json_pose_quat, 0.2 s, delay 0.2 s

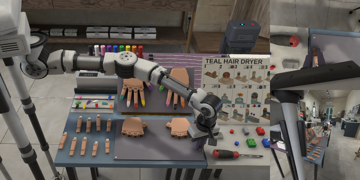R 796 -414 883, 1 0 -100, -100 2 -1, 15. Base. Camera 347 -886 1665, 26 73 -64, 95 -32 2
{"arm": {"position": [0.796, -0.414, 0.883], "rotation": [0.003, -0.699, 0.715, -0.004], "gripper": 0.015}, "base": [0.000, 0.000, 0.000]}

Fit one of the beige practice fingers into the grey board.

{"arm": {"position": [0.796, -0.406, 0.882], "gripper": 0.000}}
